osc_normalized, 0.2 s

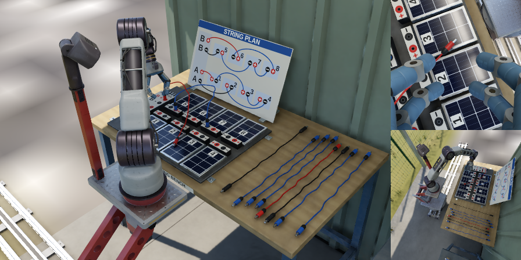R 624 366 259, -16 -47 -87, -94 33 0, 43, tips 18 -29 147, 18 30 147, -18 23 146, -18 -22 147. Camera -415 -1007 1267, 55 60 -58, 71 -70 -6

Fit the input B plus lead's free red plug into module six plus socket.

[0.055, -0.053, -0.105, -0.058, 0.041, -0.152, 0.32, 0.000, 0.000, 0.000, 0.000, 0.000, 0.000, 0.000, 0.000, 0.000, 0.000, 0.000, 0.000]
